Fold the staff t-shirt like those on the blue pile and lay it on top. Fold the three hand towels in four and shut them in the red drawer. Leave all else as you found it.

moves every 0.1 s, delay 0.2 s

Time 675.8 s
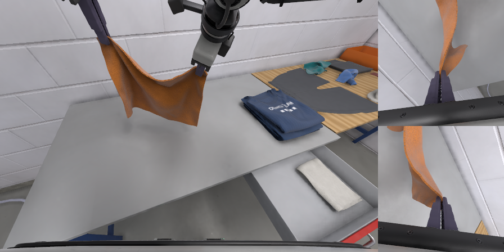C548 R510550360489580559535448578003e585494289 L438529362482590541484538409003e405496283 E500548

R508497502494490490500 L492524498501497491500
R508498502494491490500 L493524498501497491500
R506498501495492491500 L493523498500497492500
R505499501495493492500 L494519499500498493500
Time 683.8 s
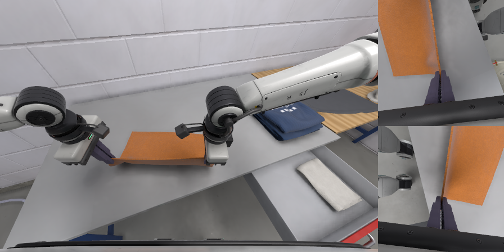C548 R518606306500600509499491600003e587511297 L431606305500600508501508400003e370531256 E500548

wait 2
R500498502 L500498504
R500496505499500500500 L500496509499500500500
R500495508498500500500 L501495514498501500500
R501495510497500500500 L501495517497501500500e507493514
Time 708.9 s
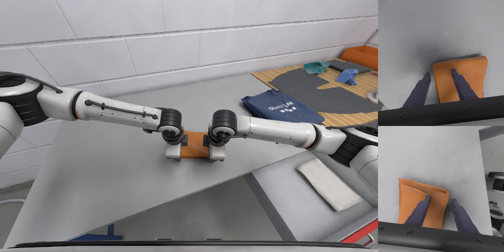C548 R525628324501598521496521402056e597562293 L489629326502598521504479598056e418537301 E500548

R500502501 L500503501
L500503500
R500502500 L500504500
hold
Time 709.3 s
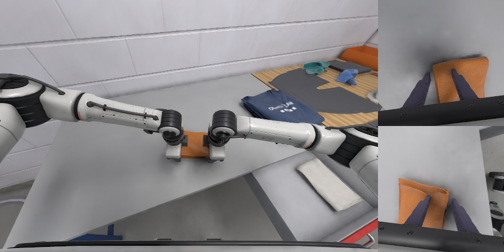C548 R525628325501598521496521402056e597562293 L489630327502598521504479598056e419538301 E500548

R500502500
R500503500 L500503501
hold
R500502500500500500492 L500503501500500500492
R500502502501500500500 L500503502502500500500
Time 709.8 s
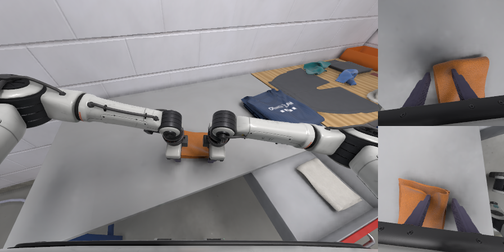C548 R525629325501598521496521402056e597562293 L489630327502598521505479598056e419538302 E500548

R500502503502500500485 L500503504503500500485
R500502503503500500500 L500502505504500500500
R500500504504500500482 L500502504504500500490
R500500504505500500500 L501502505505500499490
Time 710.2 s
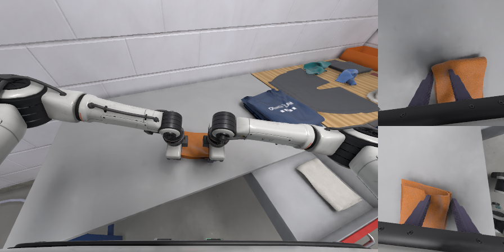C548 R525629326501597524496524403042e597563292 L489630327501597524505476597042e419538302 E500548

R501502505506500500490 L500502504506500499493
R501503506507500499490 L499502504507500500500
R501503506508500499494 L499502504508499500492
R500503505509500500500 L500502506509499500500
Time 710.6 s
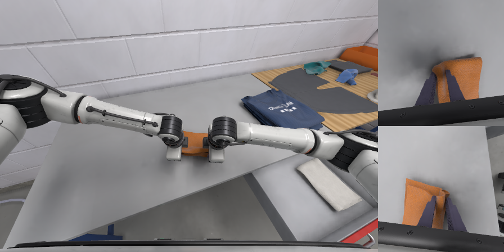C548 R525629327501595531496531405024e598565291 L490630329502595531504469595026e419538302 E500548

R501501504509500500490 L500502505508500500491
R501501504505500499490 L499502504505500500500
R501501504 L499502503502500500493
hold
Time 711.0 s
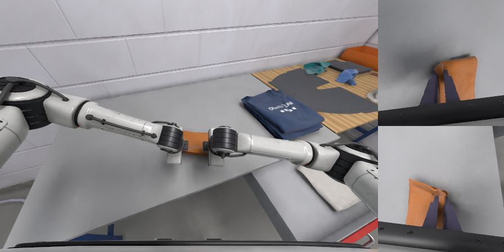C548 R525630329501590543496543410013e598573287 L490630331502590542504457590014e419539302 E500548

R500502502 L499503501
R500502502500501500490
L499504501
R500502501500500500497
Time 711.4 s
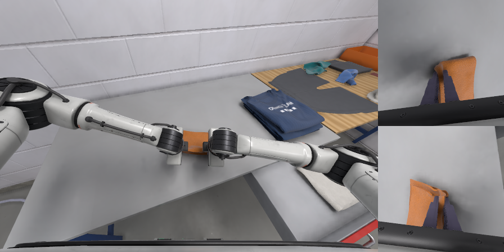C548 R525630330502590544496544410013e598573287 L490630332503590544504456589013e419539302 E500548

hold
R500503501500500500497
R500503501500500500504
L499504501
R501503501499500500490
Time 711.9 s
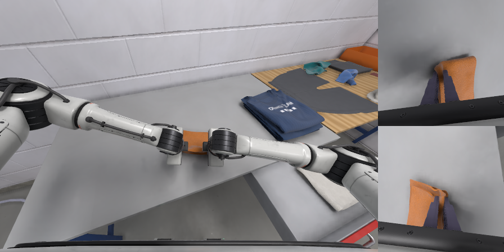C548 R525630330502590544496544410011e597573287 L490630332503590545504455589013e419540302 E500548

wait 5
R500504501
hold
hold
R501500502e500504498 L499501502
R501497504500499500500 L499498503
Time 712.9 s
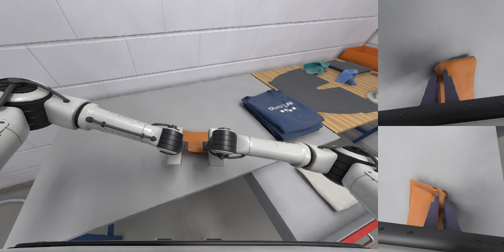C548 R525630330502590544496544410011e597574287 L490630332503589545504455589013e419540302 E500548

R500493505501499500500 L499493504500499500500
R500488506501499500500 L499489506500498500500
R500486507501499500500 L499486507
R500485508 L499484508501499501490
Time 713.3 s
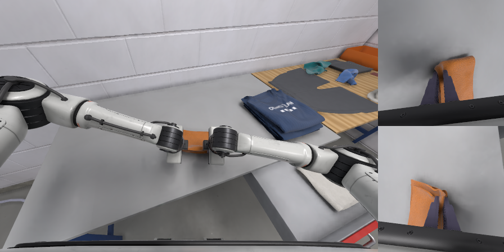C548 R525627332501590544497544410010e598573287 L490627333502590544503456590011e419538301 E500548

R500484509501500500500 L499483509
R500484510502500499500 L500484510502500500500
R500486509 L500487509
R500489508501500500500 L500489508
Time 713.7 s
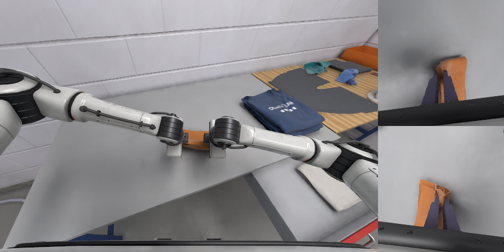C548 R525621335501589545497545411010e597571288 L489621336501589545502455589011e419535301 E500548

R500492507 L500491507
R500494505 L500494505
L500497503501500500500
hold
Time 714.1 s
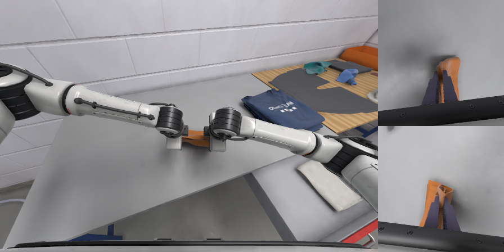C548 R525616338501589546497546411010e596569290 L490616339501589546502454589010e418532301 E500548

R500500500
hold
R500500501
R499497503501499500500 L499497502
R499493506 L499493505
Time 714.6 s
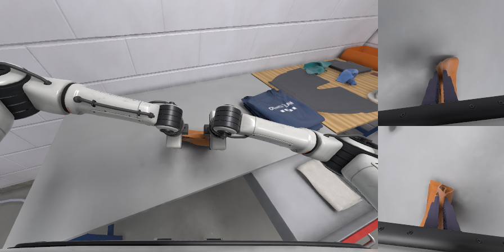C548 R525615339501589546498546411010e596568290 L490616340501589546502454589010e418532301 E500548

R498488509 L498489509501499500500
R498485511 L497486511
R498483513501500500500e496488508 L497482513e499488499
R497481515 L497480514501499500500e498486498
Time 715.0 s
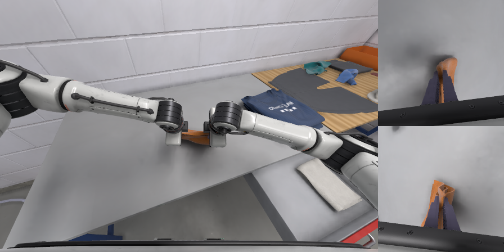C548 R524613341501588547498547412010e596567291 L489613342501588547502453588010e417530301 E500548

R496480516501499500500 L497480515
R496480516 L496480516
R497480516 L496480516501499500500
R497479516502500500500 L497480516
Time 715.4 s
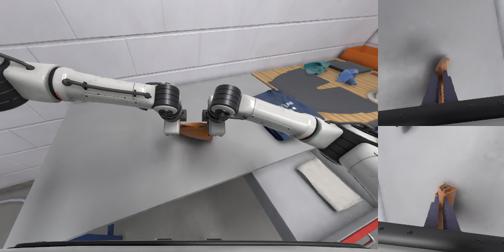C548 R523605348501588548499548412010e593562295 L488605348501588547501453588010e416526300 E500548

R497480516 L497480516
R496480516 L496480516501500500500
R496480516 L495481516
R496480516501499500500 L496480516
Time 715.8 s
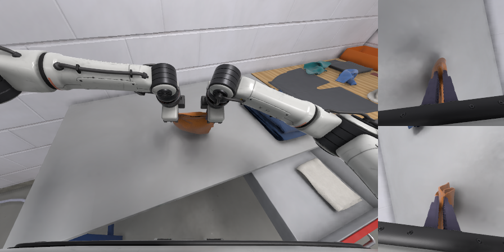C548 R522596355500587549499549413010e590557298 L486596355500588548500452588010e416522299 E500548

R496480517 L496480516501500500500
R496481516501500500500 L496481516502500500500
R496483514 L496483515
R497485512502500500500 L497485513e503492499
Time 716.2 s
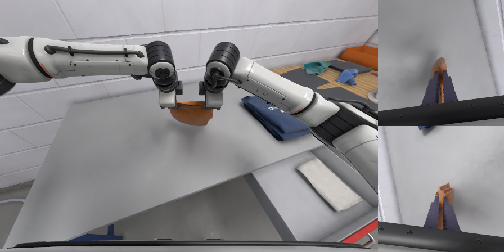C548 R519586363500587549500549413010e584551301 L484586363500587548501452587010e416519299 E500548

R498489509 L498489509
R499492507 L498492506
R499496504 L499496504
hold
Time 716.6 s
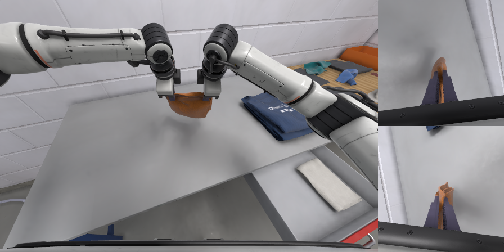C548 R518580367500587550499550413010e581547303 L483581368500587549501451587010e417517298 E500548

hold
hold
hold
hold
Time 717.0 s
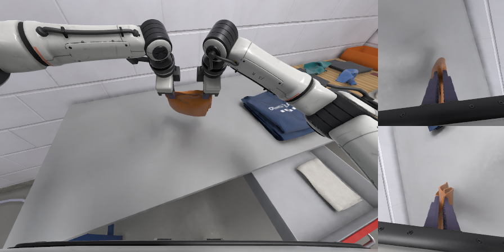C548 R518579368500586550499550414010e581547303 L482580369500587549501451587010e417517298 E500548

hold
hold
hold
hold
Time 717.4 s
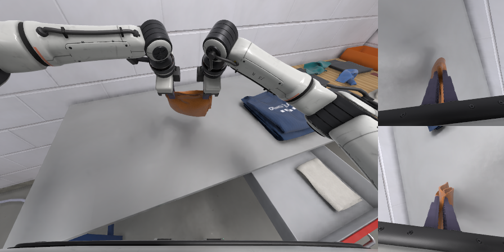C548 R518580368500586550499550414010e581547303 L482580369500587549501451587010e417517298 E500548

hold
hold
hold
hold
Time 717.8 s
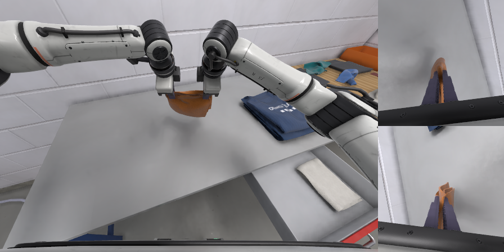C548 R518580368500586550499550414010e581547303 L482580369500587549501451587010e417517298 E500548

hold
hold
hold
hold
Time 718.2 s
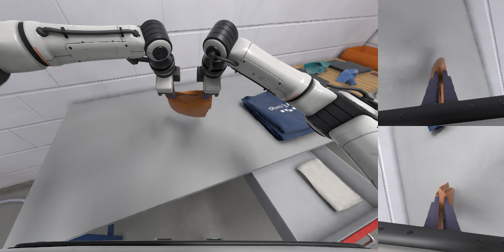C548 R518580368500586550499550414010e581547303 L482580369500587549501451587010e417517298 E500548

hold
hold
hold
hold
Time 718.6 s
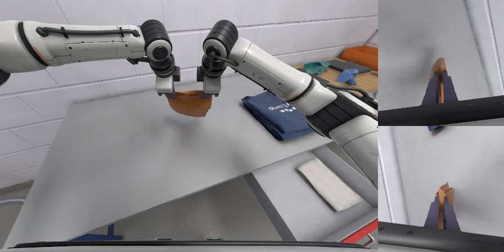C548 R518580368500586550499550414010e581547303 L482580369500587549501451587010e417517298 E500548

hold
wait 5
B500500498
B499500490
B499500477
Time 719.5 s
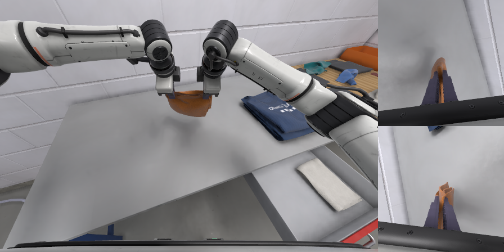C548 R518580368500586550499550414010e581547303 L482580369500587549501451587010e417517298 E500548

R501499499 B499500463
R502499500500500500500 L502499500 B499500450
B498500440
R501500500500501500500 B497500433
